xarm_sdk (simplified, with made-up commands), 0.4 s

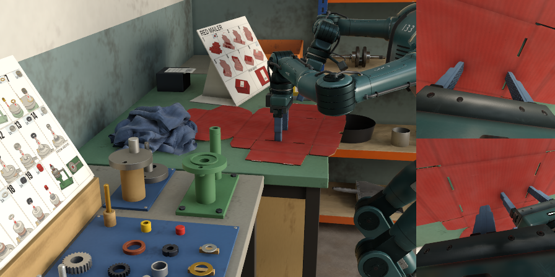R 409 15 89, 33 20 -92, -7 98 19, 0. L 454 135 15, -1 0 -100, 8 100 0, 88. Base. Camera 310 1572 523, 23 -91 -34, -97 -24 -3
right.set_servo_cartesian([409.1, 14.9, 89.3, 168.5, 19.5, -179.6])
right.set_gripper_position(0)
left.set_servo_cartesian([454.1, 134.7, 15.2, -179.8, -0.3, 175.5])
left.set_gripper_position(678)
base.move(0.0, 0.0, 0.0)

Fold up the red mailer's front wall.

right.set_servo_cartesian([367.2, 13.0, 88.8, 172.5, 14.2, -181.4])
right.set_gripper_position(1)
left.set_servo_cartesian([454.1, 134.8, 11.3, -179.7, -0.3, 175.4])
left.set_gripper_position(677)
